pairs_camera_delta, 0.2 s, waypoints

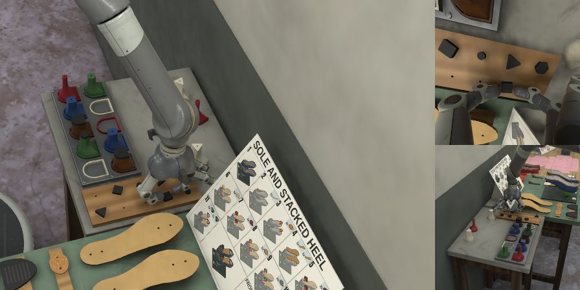R -125 125 1776, -12 67 74, 86 -31 41, 23, tips 0 -25 158, 30 123 158, 0 22 160, -30 124 157. Base. Camera 1437, 12 -66 -74

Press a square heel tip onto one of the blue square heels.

position x=-1 y=+3 z=+3 rotation rx=+0.0 ry=+0.1 rz=-0.1 grip=-3 thumb thumb_x=+0 thumb_y=-1 thumb_z=-1 index index_x=+0 index_y=+0 index_z=-1 middle middle_x=+0 middle_y=-2 middle_z=-1 ring ring_x=+0 ring_y=-1 ring_z=+1
